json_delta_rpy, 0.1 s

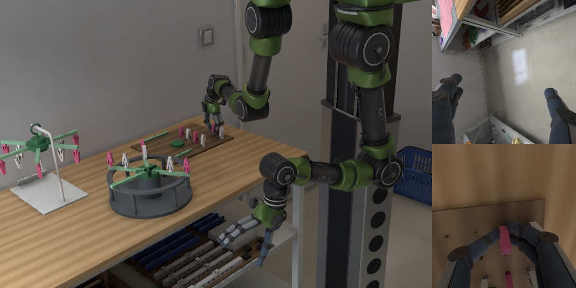R 49 -752 32, -3 10 -99, -30 95 10, 8, tips 0 -13 146, 12 13 147, -12 11 147. L 431 220 124, 71 1 -71, -71 0 -71, 126, tips 0 75 145, 12 -74 147, -12 -74 147. Base. Camera 967 1251 955, -38 -83 -41, -90 44 -5

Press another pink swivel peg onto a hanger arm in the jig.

{"right": {"position": {"x": 0.0, "y": 0.0, "z": 8.8}, "grip": 0.00, "thumb": {"thumb_x": 0.0, "thumb_y": 0.8, "thumb_z": -1.4}, "index": {"index_x": 0.0, "index_y": -1.1, "index_z": -1.2}}}
